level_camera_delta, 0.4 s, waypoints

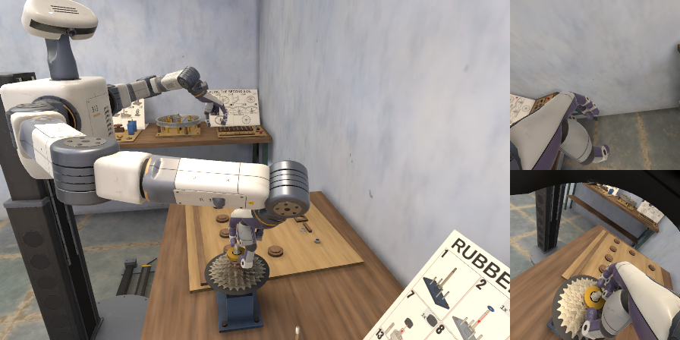R -36 389 513, -19 98 -7, -34 0 94, 23, tips 16 20 107, 17 73 108, 6 44 74, -10 40 66, -21 39 60. L -171 290 1314, 1 100 -1, -81 1 -58, 55, tips 15 -12 124, 24 -82 125, 7 -82 125, -10 -40 66, -21 -39 59. Base. Camera 526, 0 36 93, 100 0 0

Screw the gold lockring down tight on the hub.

R500501500500556500496t500503499i501495498m500500498r500500498l500500498 L500500500500500500501t500500500i500500500m500500500r500500500l500499500 B500500500
